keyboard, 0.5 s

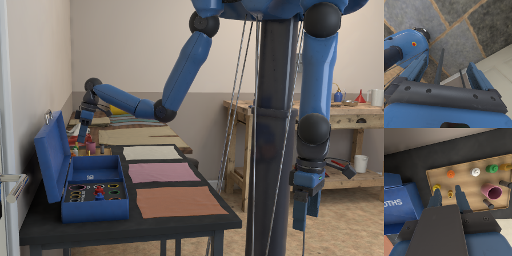R -453 351 1612, -24 97 -6, -24 1 97, 35. L 292 383 915, 0 100 0, -56 0 -83, 94. Base. Camera 455, 1 18 98, 100 -3 0

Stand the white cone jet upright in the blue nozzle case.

R> a48 f28 w69
